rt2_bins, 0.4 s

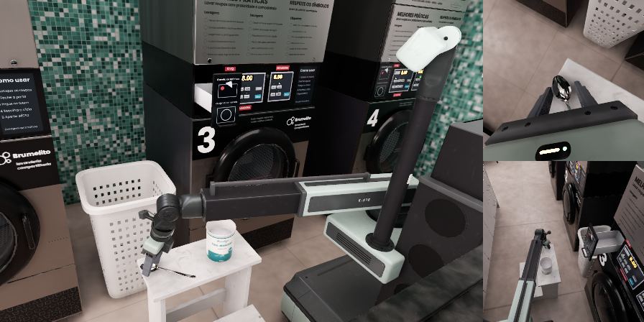R 319 820 519, 19 17 -97, 68 -74 0, 52. Camera -522 1054 1331, 75 -50 -43, -52 -85 8

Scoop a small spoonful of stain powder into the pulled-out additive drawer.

0 108 107 128 127 128 157 120
